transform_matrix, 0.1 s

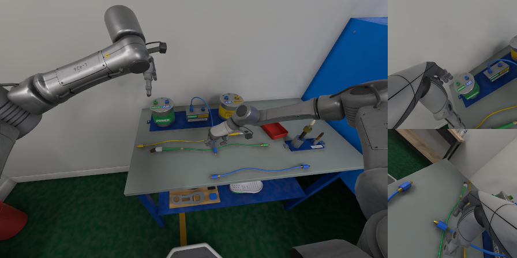R 587 -183 45, 10 0 -99, 4 100 0, 27, tips 15 21 122, 17 81 123, 7 47 80, -11 43 72. L 685 85 351, 0 0 -100, -100 0 0, 104, tips 9 10 133, 25 -112 135, 6 -113 135, -11 -113 131. Base. Camera 137 -11 641, 69 -9 -71, -13 -99 0
right matrix: -0.994 0.038 0.102 0.587 0.038 0.999 -0.005 -0.183 -0.102 -0.001 -0.995 0.045; gripper: 0.027; thumb: 0.015 0.021 0.122; index: 0.017 0.081 0.123; middle: 0.007 0.047 0.080; ring: -0.011 0.043 0.072
left matrix: 0.000 -1.000 -0.002 0.685 -1.000 0.000 0.002 0.085 -0.002 0.002 -1.000 0.351; gripper: 0.104; thumb: 0.009 0.010 0.133; index: 0.025 -0.112 0.135; middle: 0.006 -0.113 0.135; ring: -0.011 -0.113 0.131
base: 0.000 0.000 0.000

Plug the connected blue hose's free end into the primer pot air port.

right matrix: -0.995 0.029 0.092 0.584 0.029 1.000 -0.002 -0.183 -0.092 0.001 -0.996 0.034; gripper: 0.021; thumb: 0.016 0.026 0.122; index: 0.017 0.076 0.123
left matrix: 0.000 -1.000 -0.003 0.686 -1.000 0.000 0.001 0.085 -0.001 0.003 -1.000 0.350
